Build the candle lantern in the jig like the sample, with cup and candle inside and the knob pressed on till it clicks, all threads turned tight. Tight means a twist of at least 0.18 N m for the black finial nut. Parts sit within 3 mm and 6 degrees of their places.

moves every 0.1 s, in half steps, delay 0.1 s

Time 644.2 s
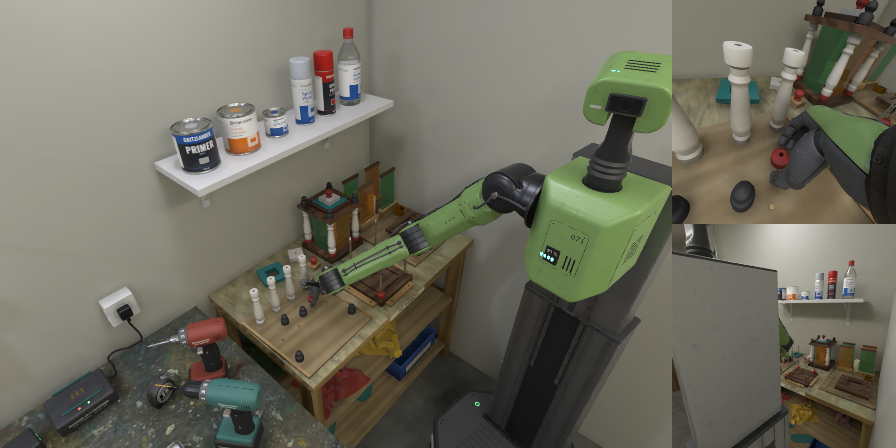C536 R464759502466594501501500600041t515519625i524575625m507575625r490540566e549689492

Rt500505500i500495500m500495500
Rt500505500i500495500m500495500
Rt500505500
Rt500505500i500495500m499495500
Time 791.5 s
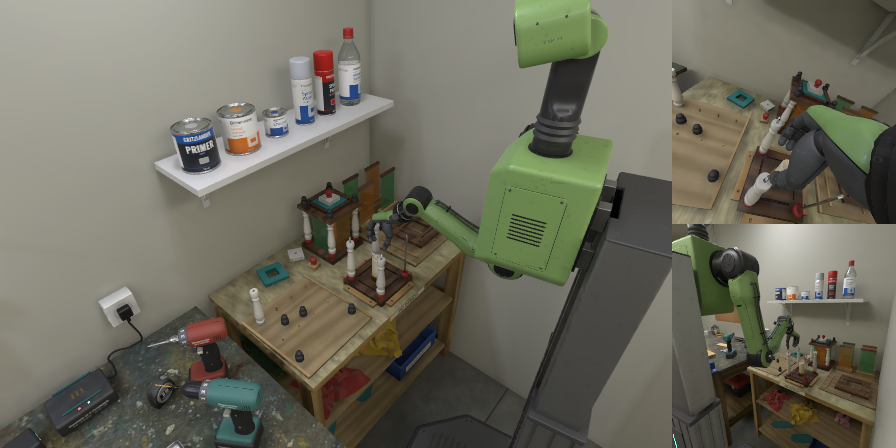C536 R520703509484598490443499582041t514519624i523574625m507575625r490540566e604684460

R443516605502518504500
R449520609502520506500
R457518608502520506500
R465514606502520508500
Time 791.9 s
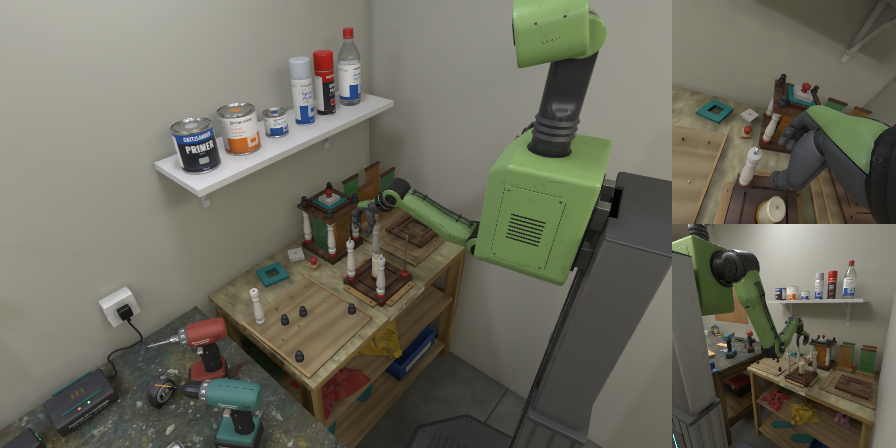C536 R507707534480598494456496590041t514519624i523574625m507575625r490540566e590678478

R476510587502516506500
R487506565500512504500
R496502534500508504500
hold
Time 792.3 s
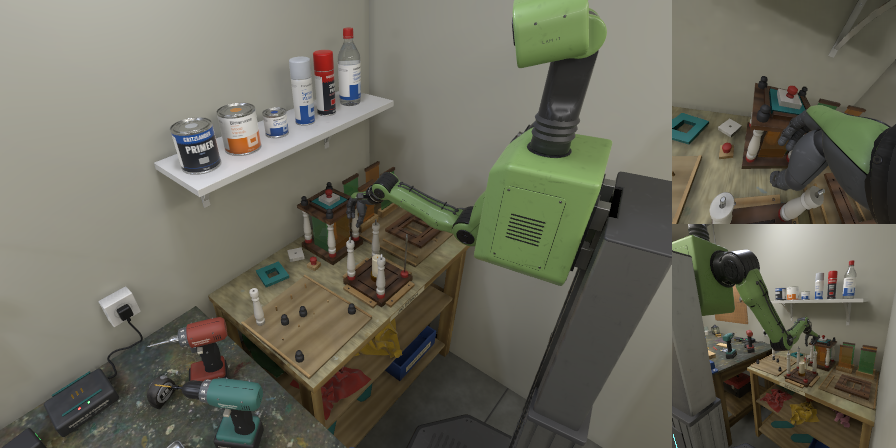C536 R503708547476597496464495593041t514519624i523574625m507575625r490540566e585674485

R504500502502500500500
R502500500
hold
hold
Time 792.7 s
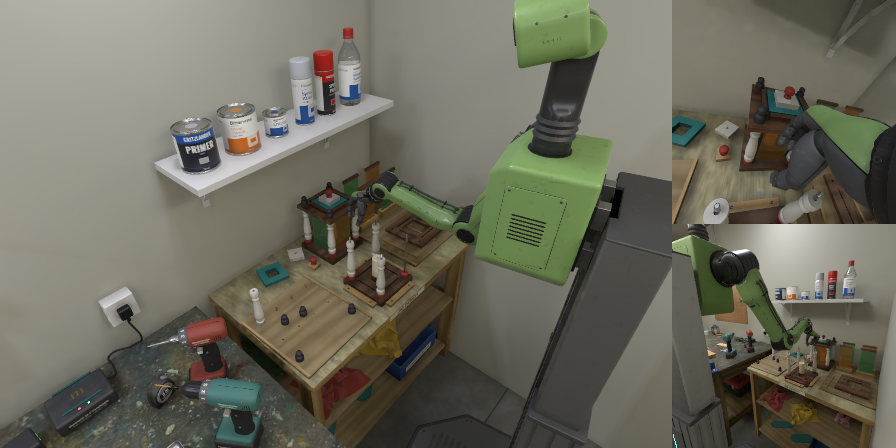C536 R503708548476597497464494593041t514519624i523574625m507575625r490540566e585674485

hold
B500500503
B500500511
B500500524
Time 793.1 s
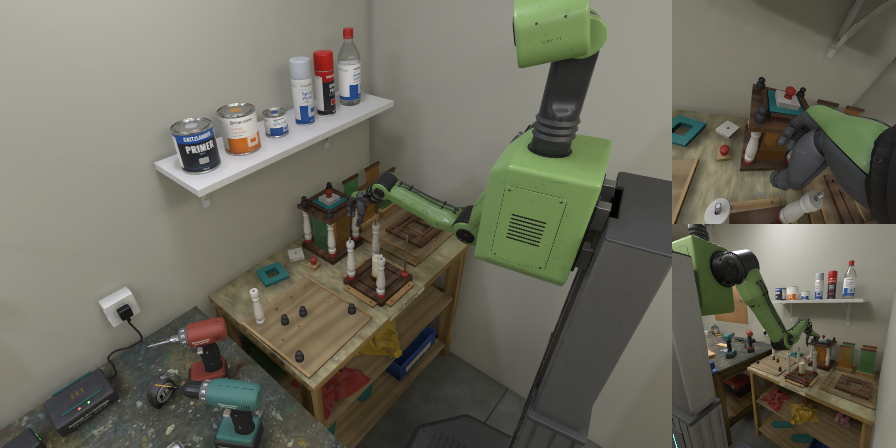C536 R503708547476597496464494593041t514519624i523574625m507575625r490540566e585674485

R498500498500500500500 B500500538
R496500498 B500500550
B500500559
R498498498 B500500567
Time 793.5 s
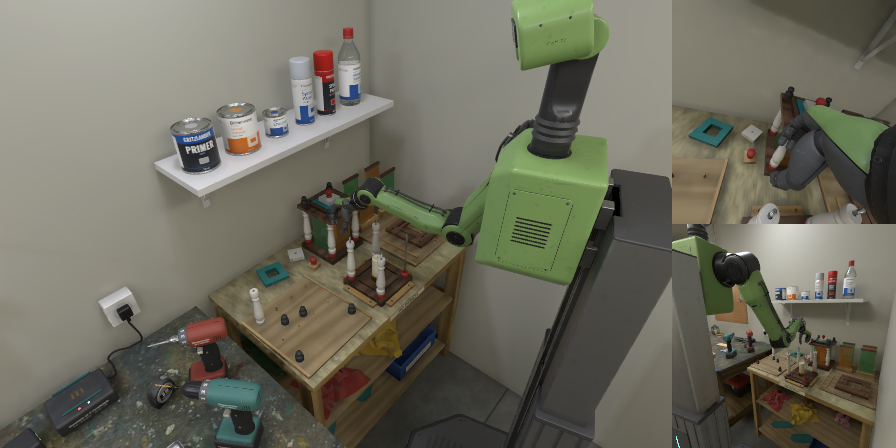C536 R486708535476597493453494588041t514519624i523574625m507575625r490540566e577674484

B500500573
B500500577
B500500579
B500500578
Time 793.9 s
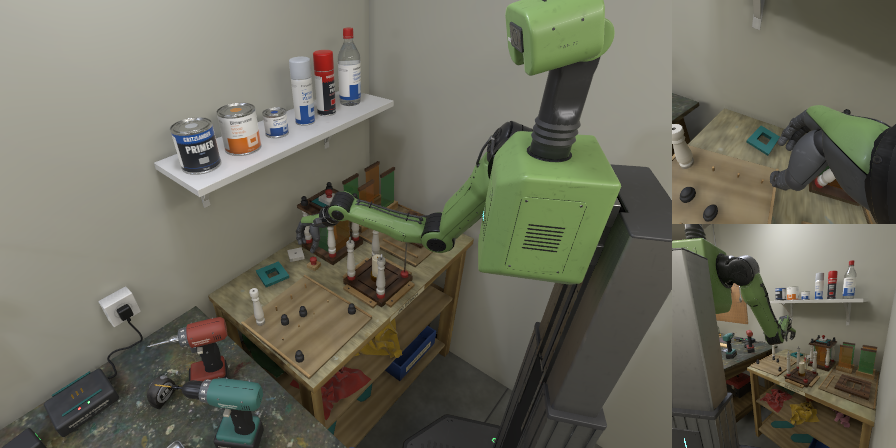C536 R457708504479597488433495574041t514519624i523574625m507575625r490540566e556674476

B500500576
B500500570
B500500563
R500500500 B500500554
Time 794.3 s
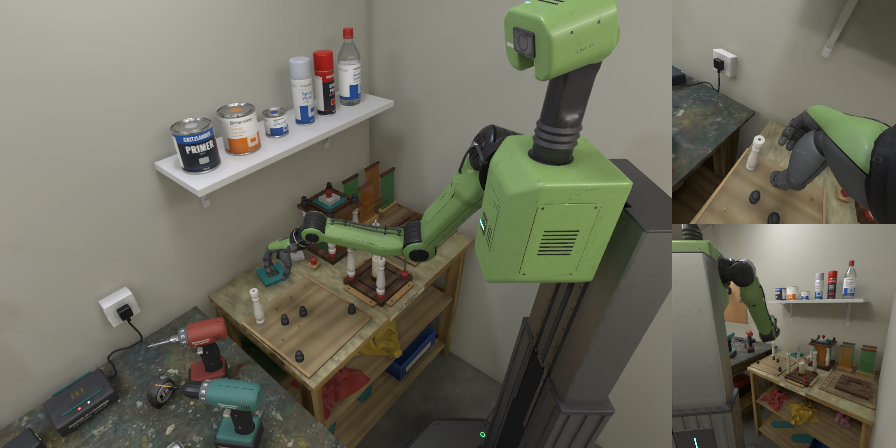C536 R439708474482597484419495558041t514519624i523574625m507575625r490540566e542674466

B500500544
B500500532
R502500502 B500500519
hold
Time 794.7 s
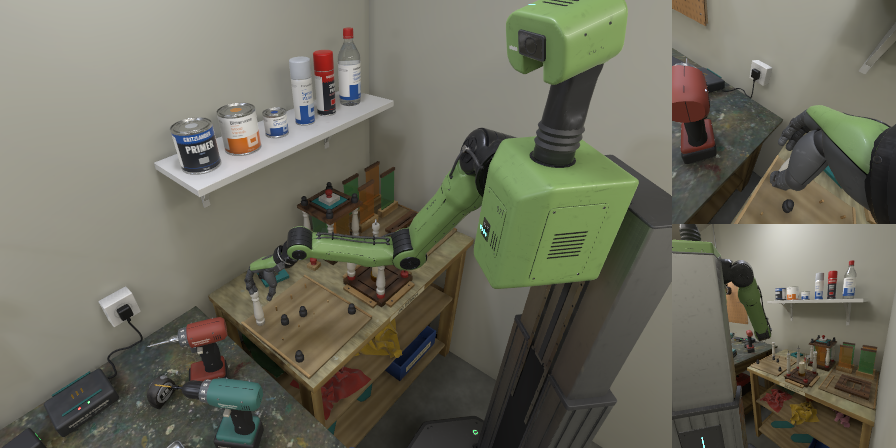C536 R433708458483597482414494550041t514519624i523574625m507575625r490540566e536674461

R502500502
hold
hold
hold
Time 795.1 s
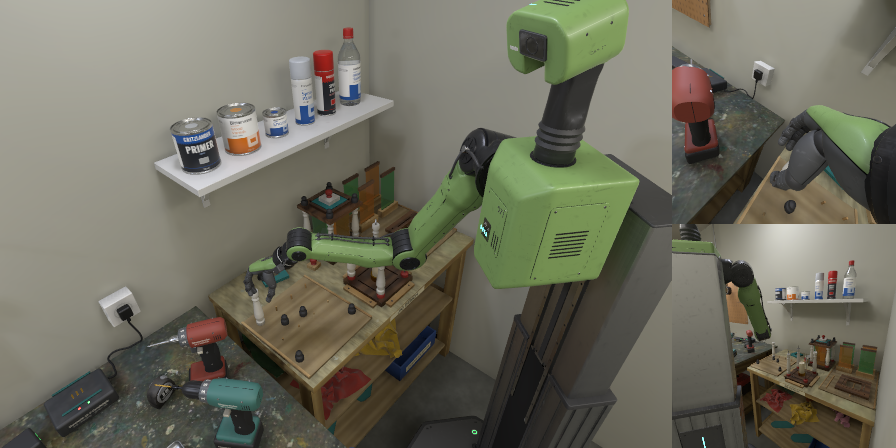C536 R433708458483597482414494550041t514519624i523574625m507575625r490540566e536674461

R493506510500502500500
R483512525500506498500
R470520546500512496500
R461526562500514496500
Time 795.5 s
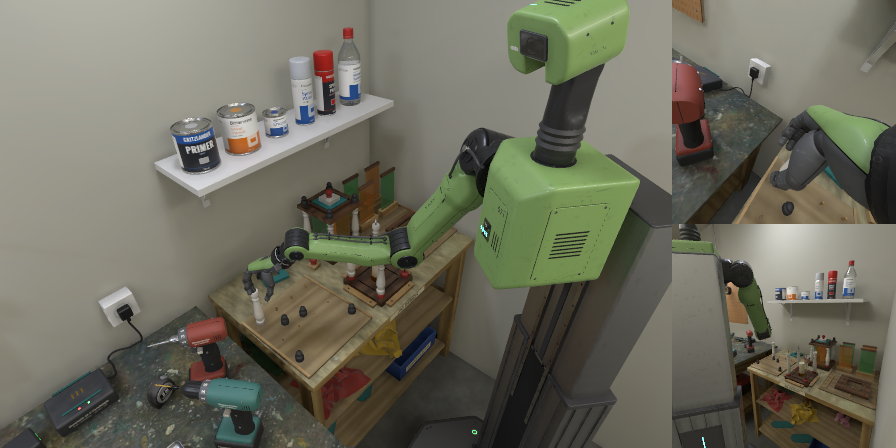C536 R431710461484597482415495553041t514519624i523574625m507575625r490540566e534673462

R462528572500516496500
R468526574500518496500
R477518561500514496500
R486510545500510498500
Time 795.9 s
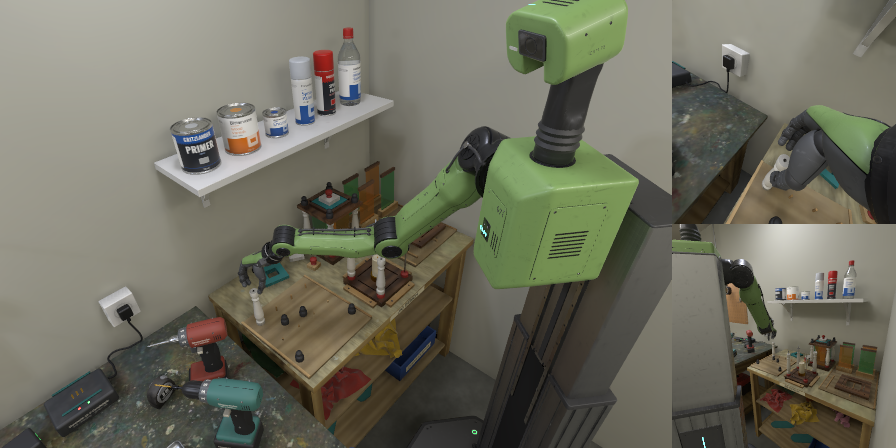C536 R423716476485598484422498562041t514519624i523574625m507575625r490540566e525667465

R495504524500506500500
hold
R500498502
hold
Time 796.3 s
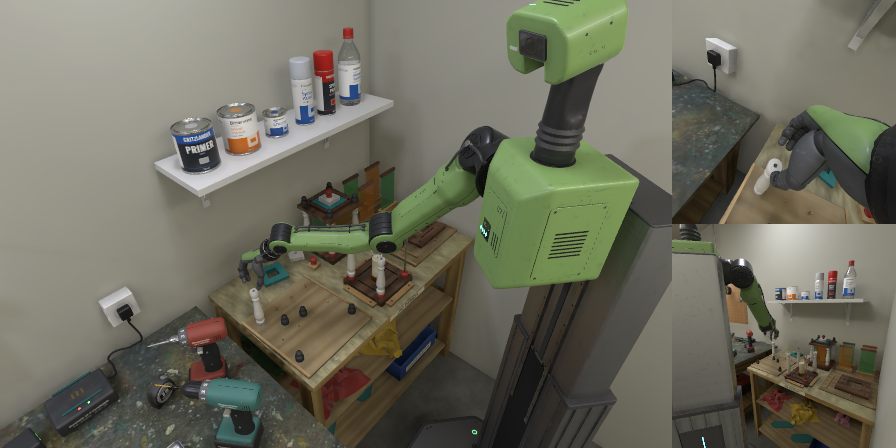C536 R422717480485598484424499565041t514519624i523574625m507575625r490540566e522664467

hold
R500514502500500498500
R502528502500498498500
R502536500
R500536500500498500500
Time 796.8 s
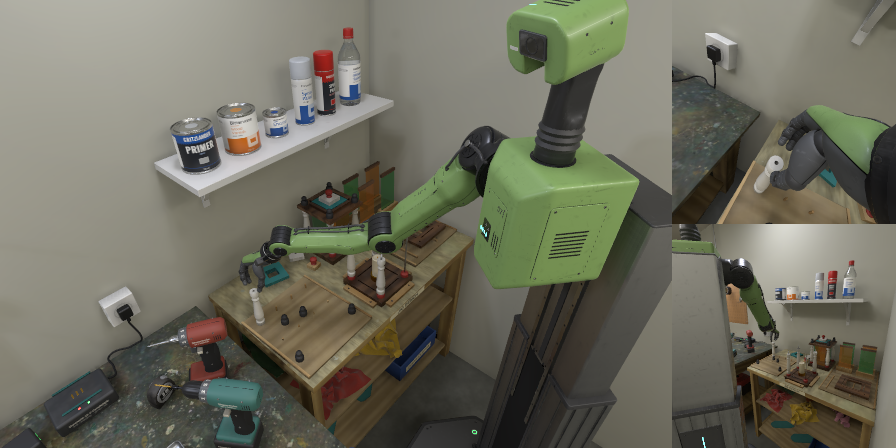C536 R422720480486598484424499564041t514519624i523574625m507575625r490540566e522663466

R500530500500498500500
R500524500500498500500
hold
R502504500
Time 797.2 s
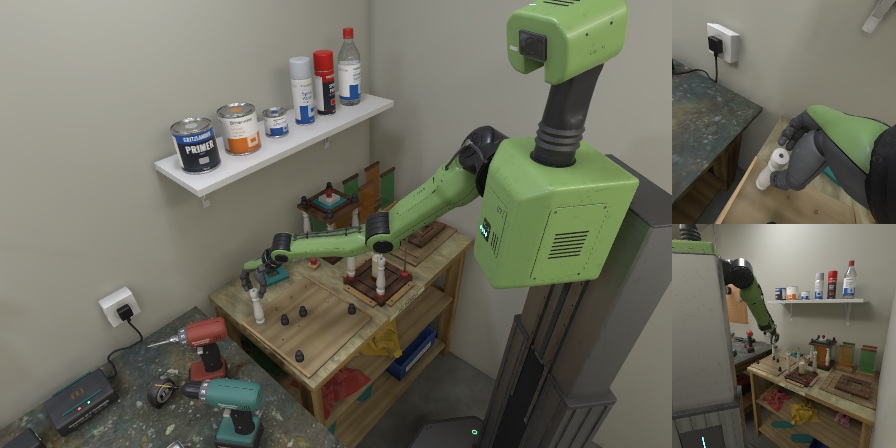C536 R422727480486598484423500563041t514519624i523574625m507575625r490540566e520663465

hold
hold
Rt501504500i500496500m500496500
Rt501505500m500495500
Ri500496500m500495500
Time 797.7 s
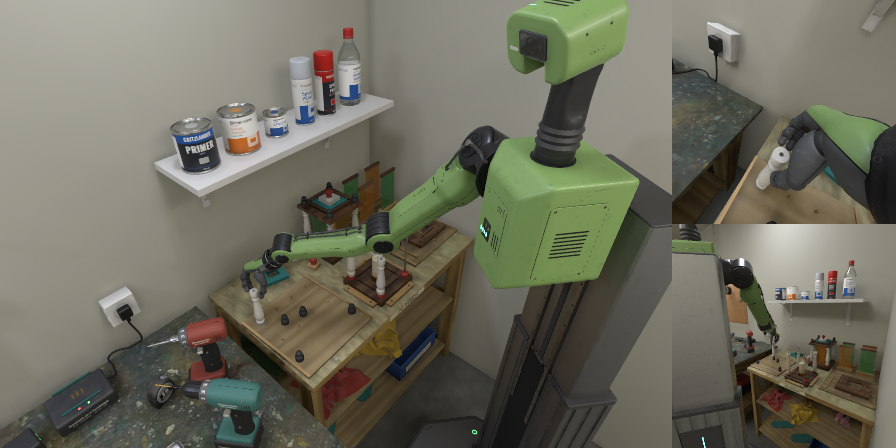C536 R422727480486598484423500563040t515519624i523574625m507574625r490540566e520663465

Rt500504500i500496500m500495500
Rt500504500i500496500m500495500
Ri500496500m500495500
Rt500504500i500496500m500495500
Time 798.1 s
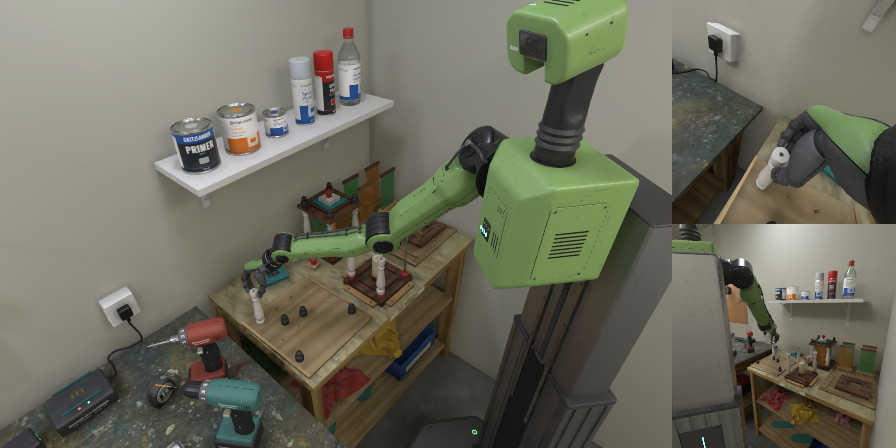C536 R422727480486598484423500563028t515525624i523568625m507568625r490540566e520663465

Rt500504500i500496500m500495500
Rt500504500i500496500m500495500
Rt500499500i501500500m500495500
Rt500504499i500498499m500498499
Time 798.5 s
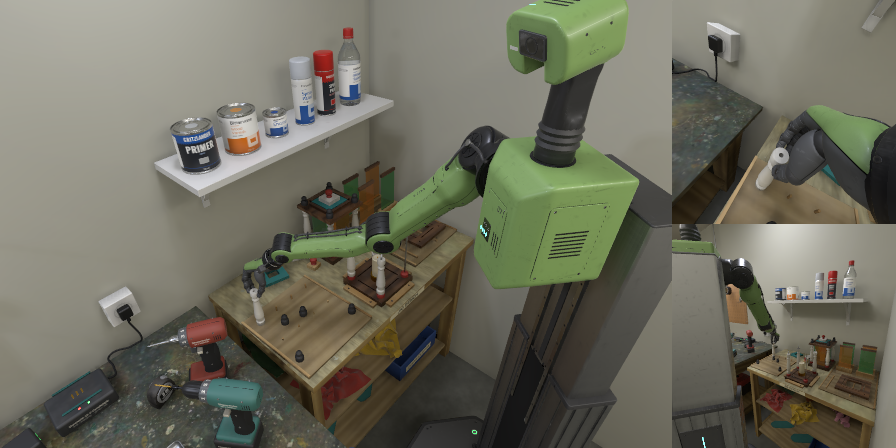C536 R422727480486598484423500563021t515527625i524564626m507562626r490540566e520663465

Rt501512497i499495499m499496498r500501498
Rt501518495i499493498m499495497r500500497
Rt501513497i499494499m499496498
Rt501513497i499492498m500495498r500500497
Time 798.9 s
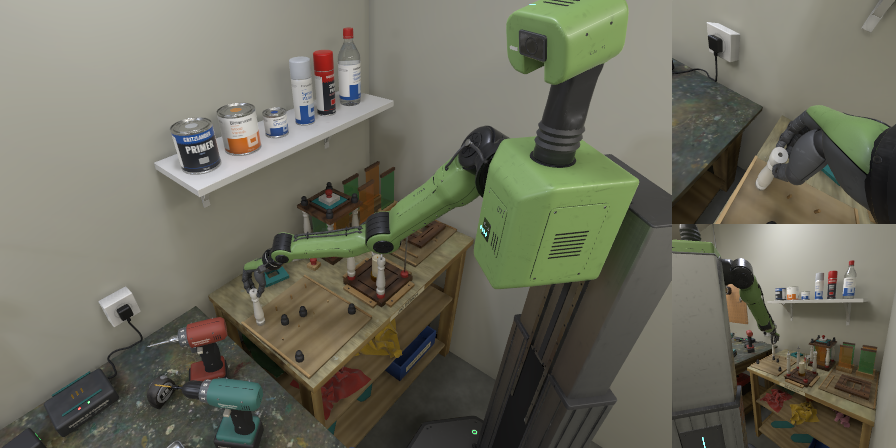C536 R422727480486598484423500563018t515530624i524564625m506560625r490541564e520663465

Rm500494498r500500497
Rt501513496i499491497
Rt501514496r500500497
hold
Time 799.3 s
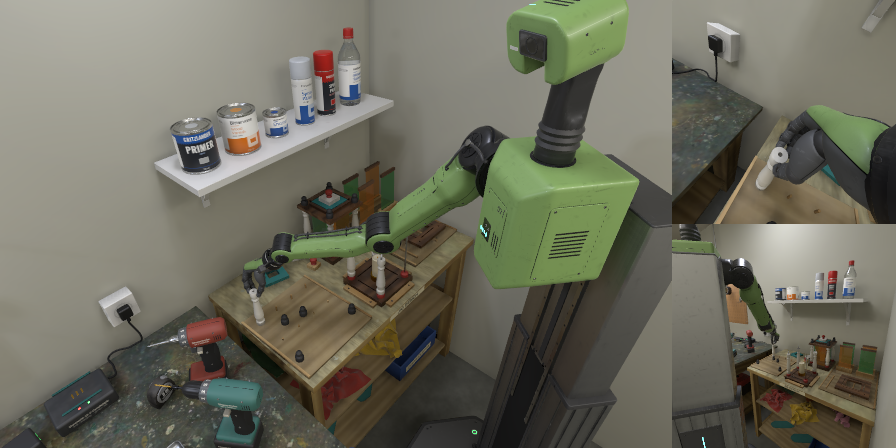C536 R422727480486598484423500563017t515530624i524564625m506560625r490540561e520663465

Rr500497499
Ri498492498
Rr500498500
hold
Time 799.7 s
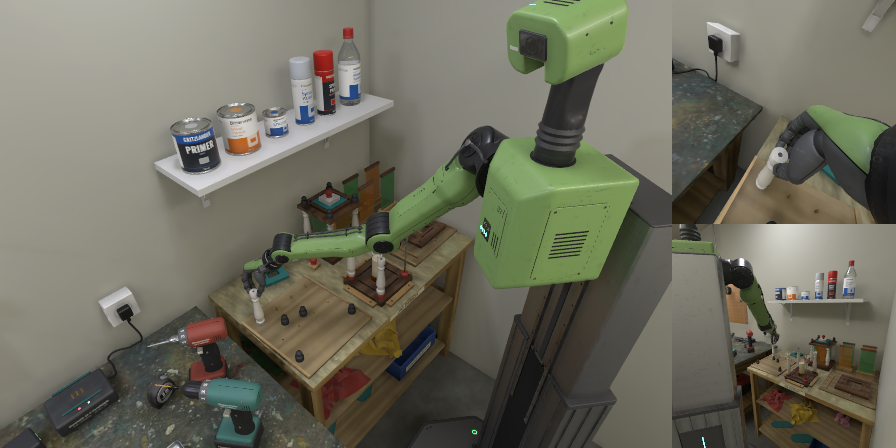C536 R422727480486598484423500563017t515530624i524564625m506560625r490538559e520663465

Rt502514496
hold
hold
hold
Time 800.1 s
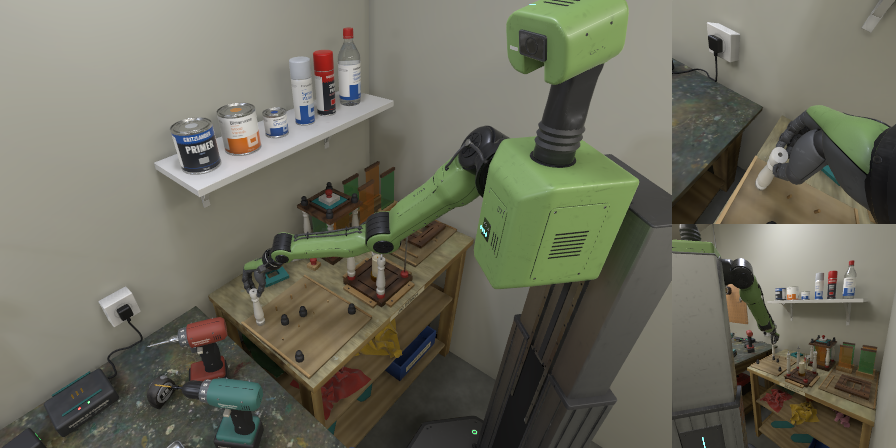C536 R422727480486598484423500563017t515530624i524564625m506560625r490538559e520663465

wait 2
R500492500
R500480500
R500468500500502500500
R500462500500504500500
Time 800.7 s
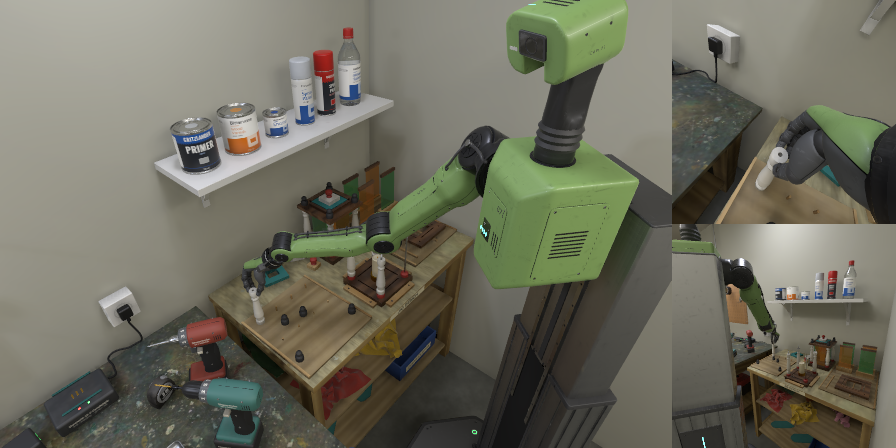C536 R422725480486598484423499564017t515530624i524564626m506560625r490538559e521663465

R500462500
R500468500500502498500
R500482498
hold
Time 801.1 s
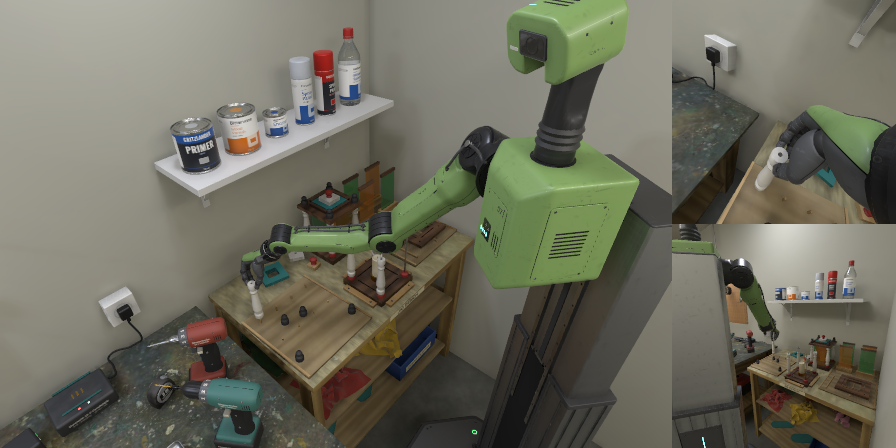C536 R422717480486598484424500565017t515530624i524564626m506560625r490538559e522663467

hold
hold
R503484488500498502500
R509466474500496502500
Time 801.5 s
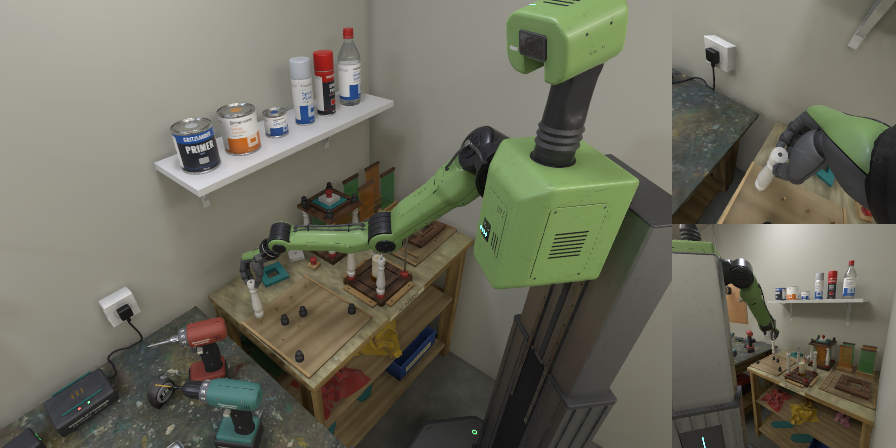C536 R423716479486598484424500565017t515530624i524564626m506560625r490538559e522664467

R520444457500494502500
R531430444500492502500
R543420436500490502500
R555418433500490502500
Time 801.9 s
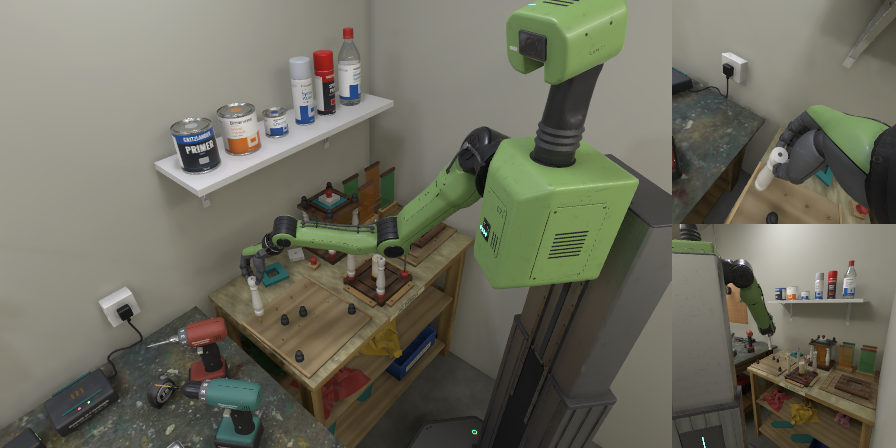C536 R427704471485598484421498562017t515530624i524564626m506560625r490538559e527667466

R565422437500490502500
R571426440500490502500
R579428446498492502500
R586432450498492502500
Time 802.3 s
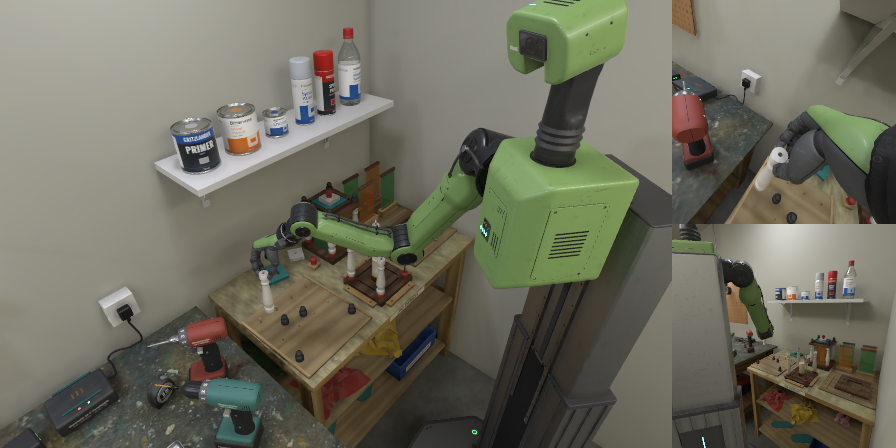C536 R441687459484597483417496556017t515530624i524564626m506560625r490538559e535673464

R588438454498492500500
R586446460498492500500
R571458470
R551472479498496500500
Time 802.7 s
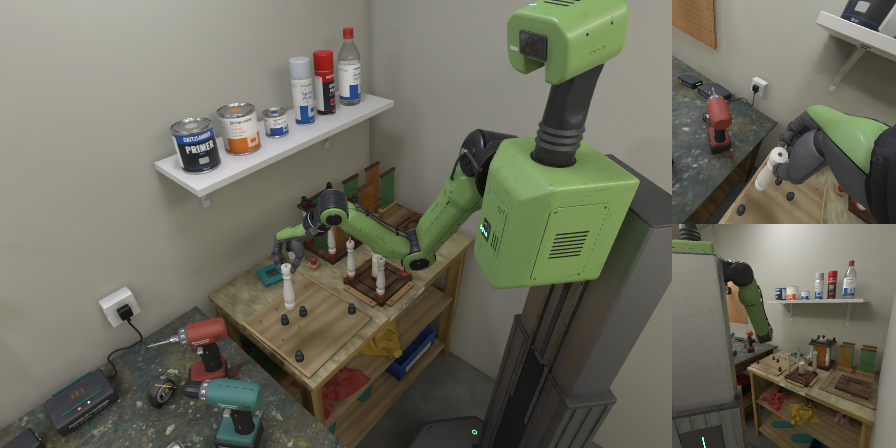C536 R459675450483597481415495552017t515530624i524564626m506560625r490538559e542676463

R527488489
hold
hold
hold
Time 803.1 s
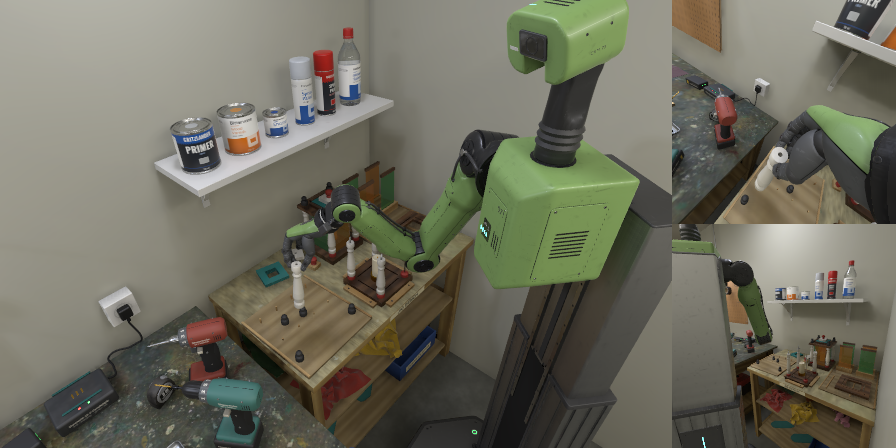C536 R464672448483597481414495551017t515530624i524564626m506560625r490538559e545678462

hold
hold
R500498500 B500500498
B500500491
B500500479
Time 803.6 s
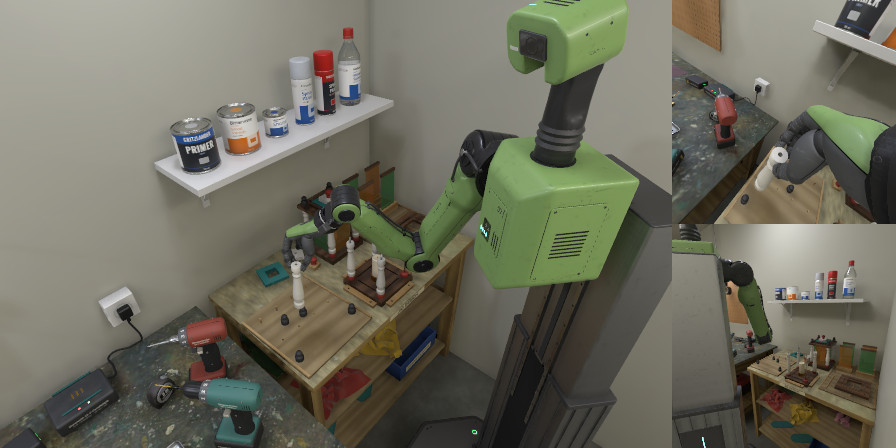C536 R464672449483597481414496552017t515530624i524564626m506560625r490538559e545678462

B500500467
R502500502500500500500 B500500457
B500500448
R502500502 B500500440
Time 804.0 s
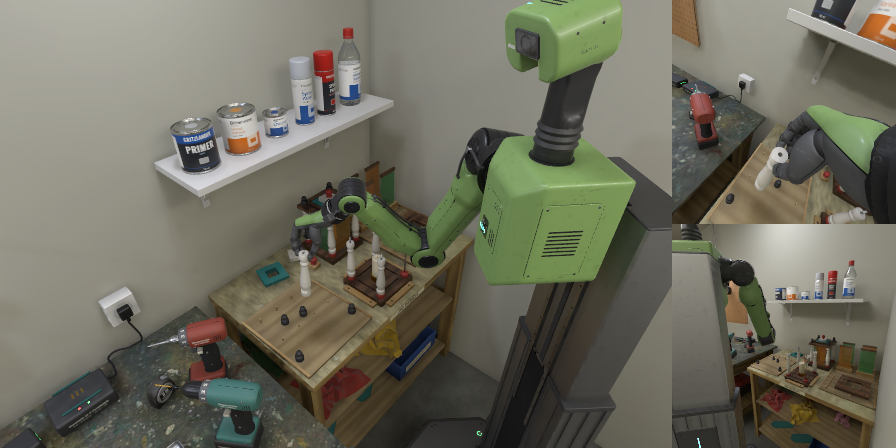C536 R470672462482597483420496560017t515530624i524564626m506560625r490538559e550678466

B500500433
B500500427
B500500422
R500500500500500500500 B500500420
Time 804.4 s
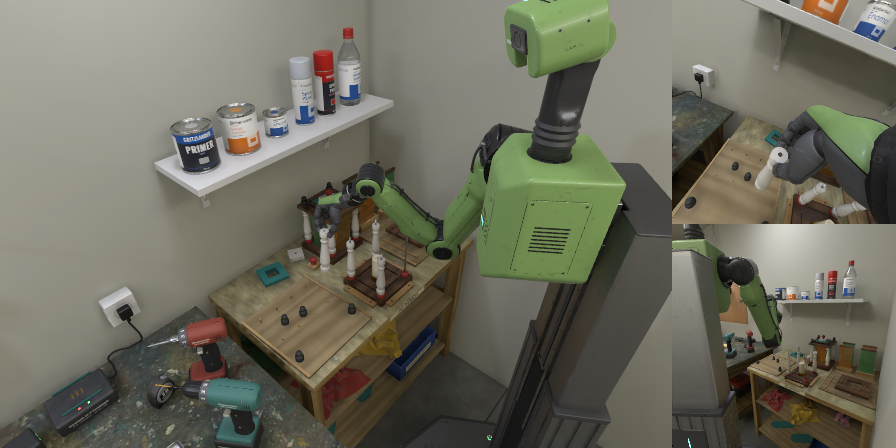C536 R484672486479597487434496575017t515530624i524564626m506560625r490538559e563678474

B500500418
R500498500 B500500418
B500500419
B500500423
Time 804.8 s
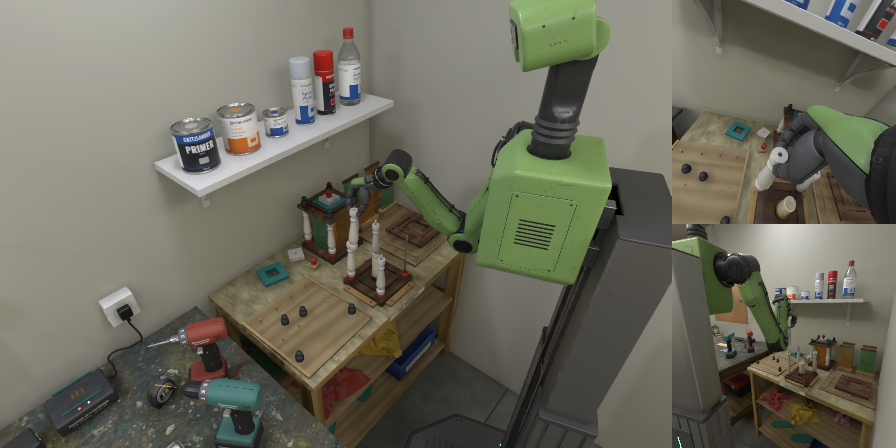C536 R506672510476597492453496588017t515530624i524564626m506560625r490538559e580678480

B500500428
B500500434
B500500441
B500500450
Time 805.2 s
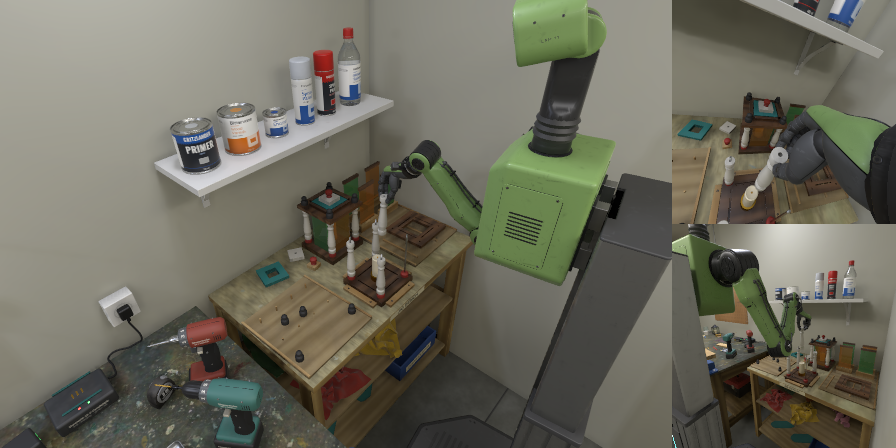C536 R530672526475597497473496596017t515530624i524564626m506560625r490538559e597677481

B500500460
B500500470
R498500498 B500500480
hold
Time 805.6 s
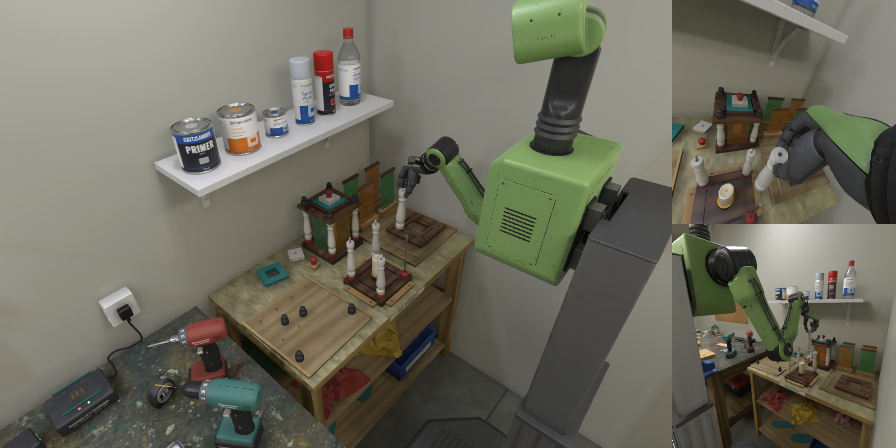C536 R544672532475597500483496599017t515530624i524564626m506560625r490538559e606677480

hold
R498500500
hold
hold
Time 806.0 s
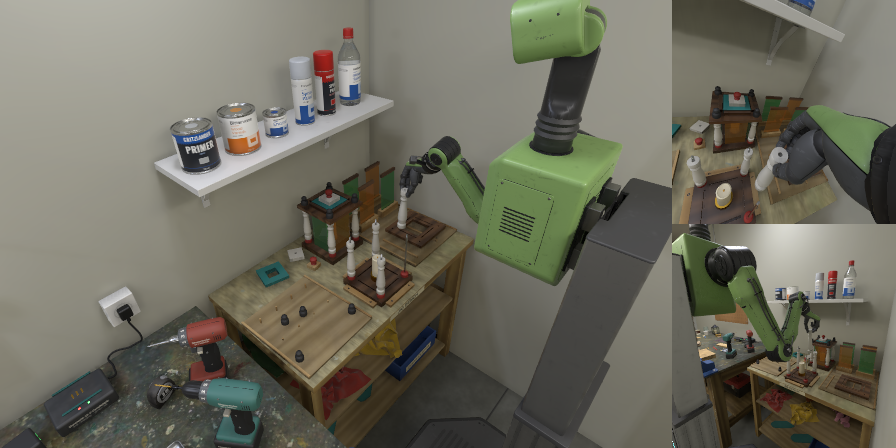C536 R545672533475597500484496599017t515530624i524564626m506560625r490538559e607678480

hold
R503498488500498498500
R509498478498496496500
R513500471496496496500
R515502473496498496500
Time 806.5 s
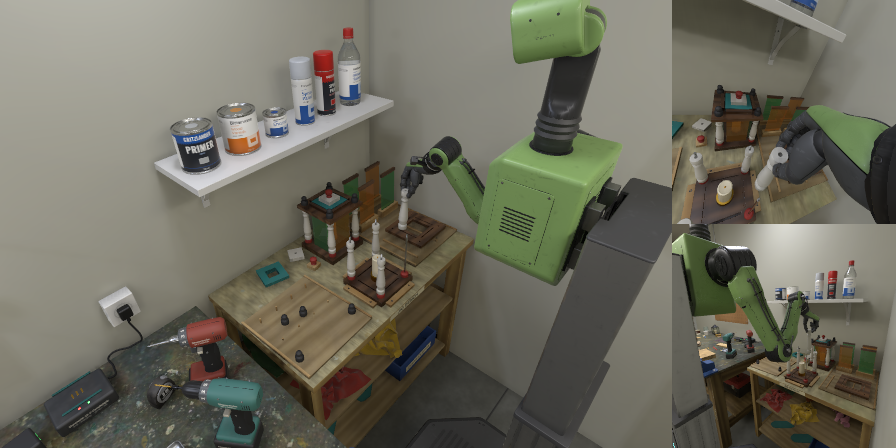C536 R546672531476597499482496598017t515530624i524564626m506560625r490538559e607678479

R511504481
hold
hold
hold
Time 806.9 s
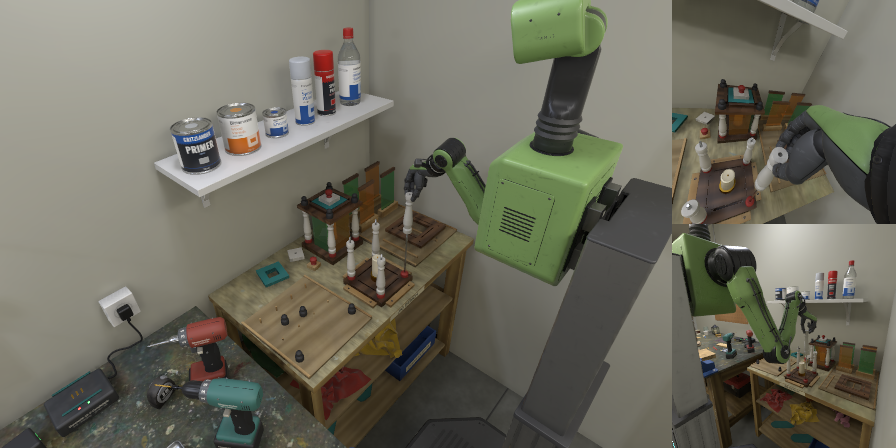C536 R548673527477597497482499598017t515530624i524564626m506560625r490538559e608679477

hold
hold
R498504500500498498500
R498510502
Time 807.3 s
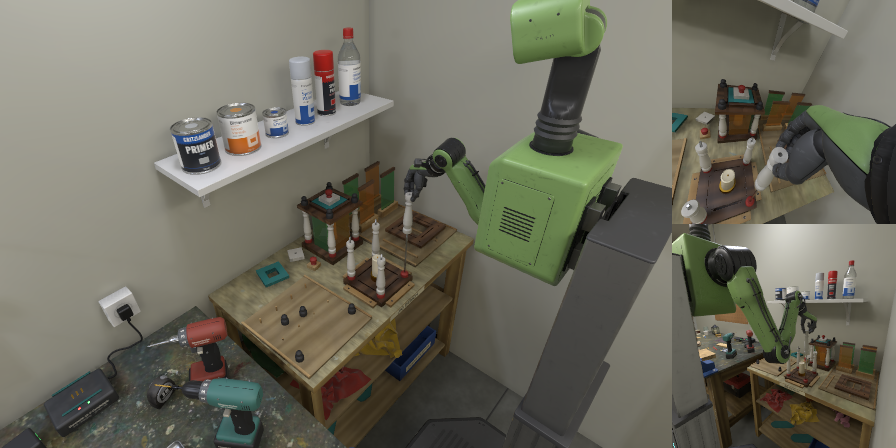C536 R548673527478598497481499598017t515530624i524564626m506560625r490538559e608679477

R498510502
R500508500
R500506500
R500506500
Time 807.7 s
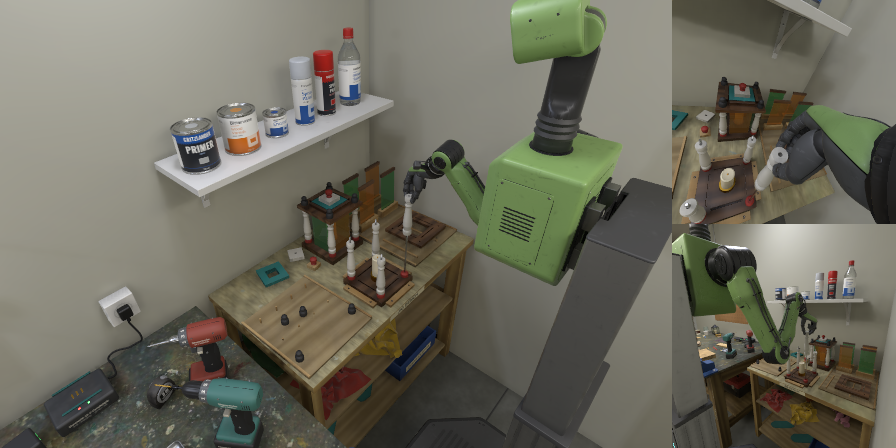C536 R548675527478598497481499598017t515530624i524564626m506560625r490538559e609679477

R500506500
R500506500
R500504500
R500504498
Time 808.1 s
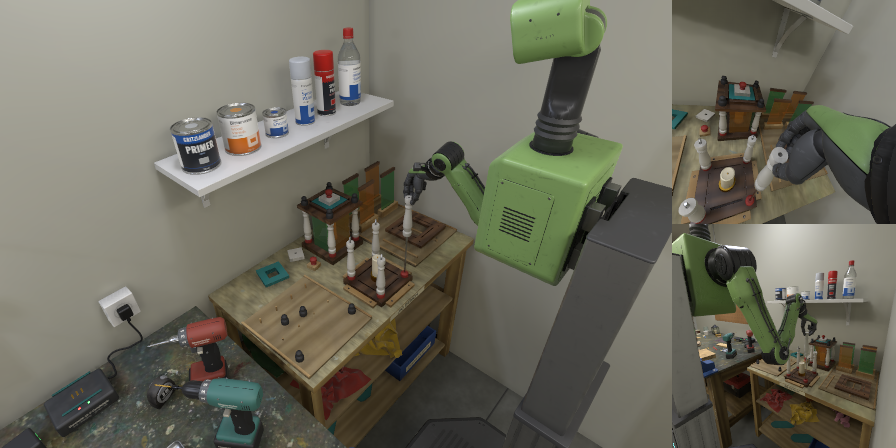C536 R548676527478598497481499598017t515530624i524564626m506560625r490538559e610679476

hold
hold
R498500500
hold
R500502500
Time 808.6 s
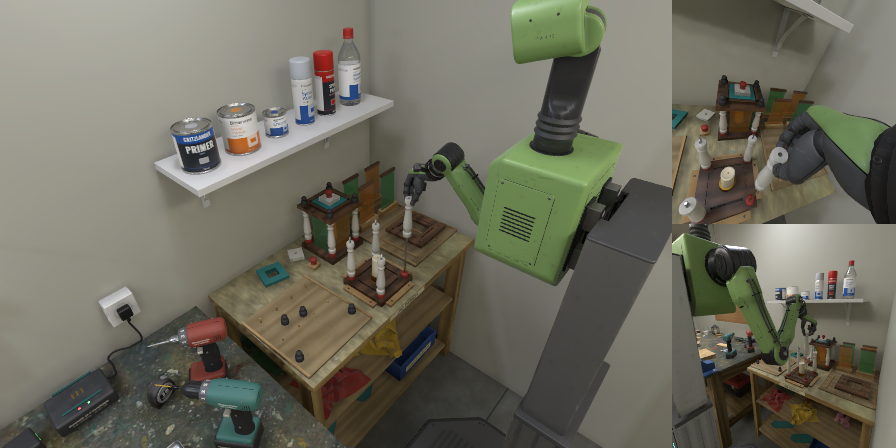C536 R548676527478598497480499598017t515530624i524564626m506560625r490538559e610679475

R500512500500498500500
R500524500
R500532500500498500500
R500534500500498500500
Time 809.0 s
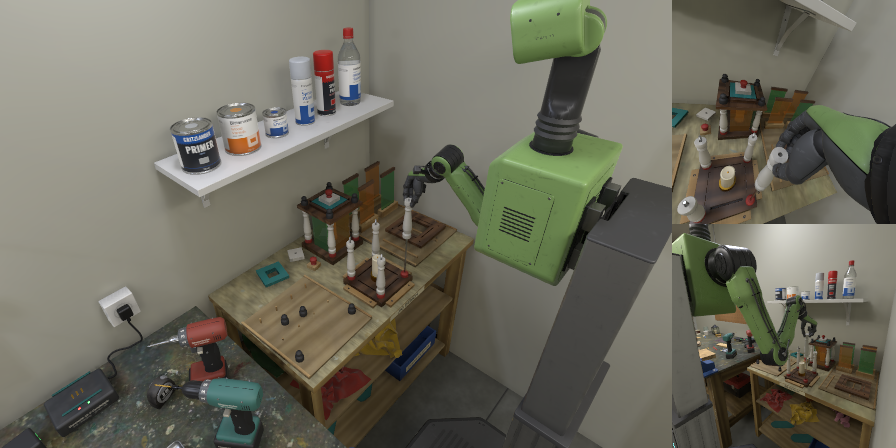C536 R548679527478598497480499598017t515530624i524564626m506560625r490538559e611680474

R500544498500496500500
R500558498500496500500
R500570500500496500500
R500576500500494500500
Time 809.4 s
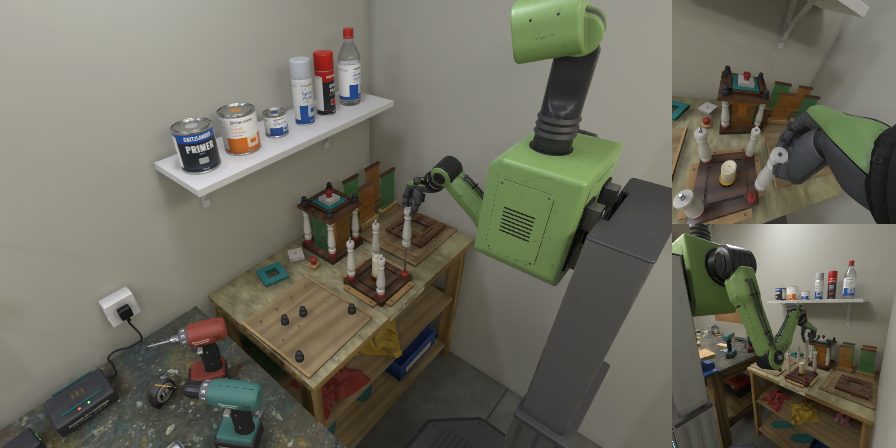C536 R548689527479598496477499597017t515530624i524564626m506560625r490538559e616681469

R500578500500494500500
R500576500500494500500
R500566500
R500552500500496502500
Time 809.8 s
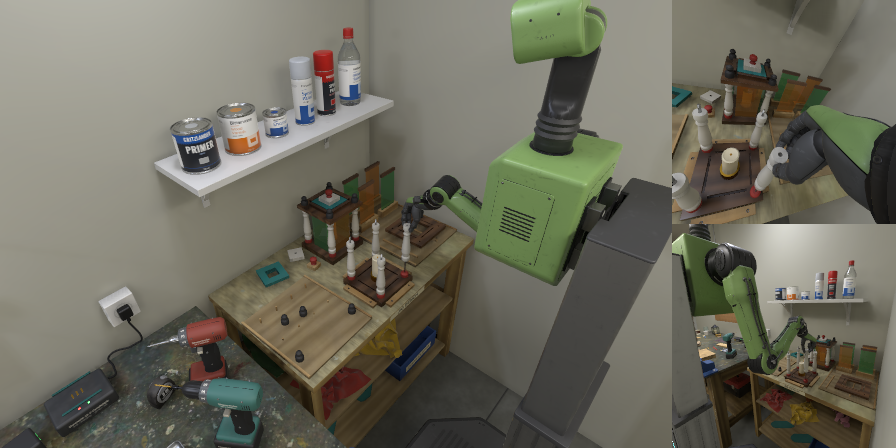C536 R548705527479598495473500596017t515530624i524564626m506560625r490538559e620682463

R500540500
R500532500500498500500
R500528500500498500500
R500526500
